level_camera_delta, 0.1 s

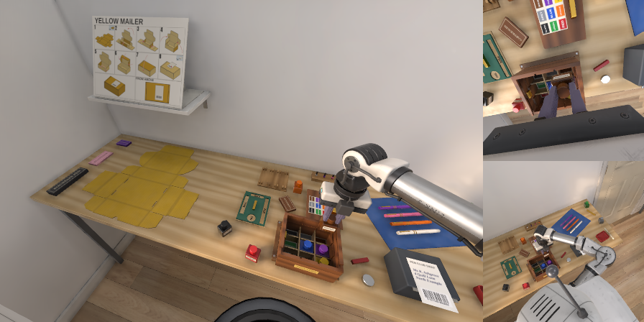R 269 487 305, 1 100 -1, 96 -1 -28, 23. Base. Camera 655, 0 65 76, 100 0 0

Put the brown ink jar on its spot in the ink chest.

R506507499500501499478 B500500500
